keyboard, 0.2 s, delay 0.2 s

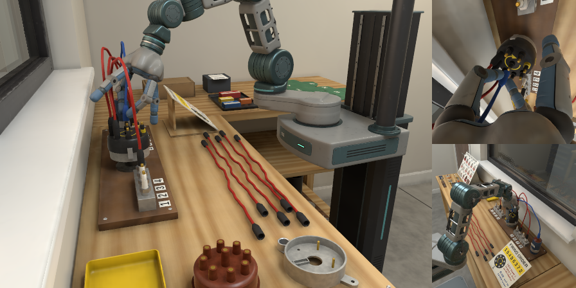R -229 250 904, -38 86 -34, 77 9 -64, 9, tips 0 -13 157, 102 0 154, 0 15 158, -101 0 154. Base. Camera 1283, -1 36 93, 100 2 0

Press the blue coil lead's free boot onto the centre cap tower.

> f5 x9
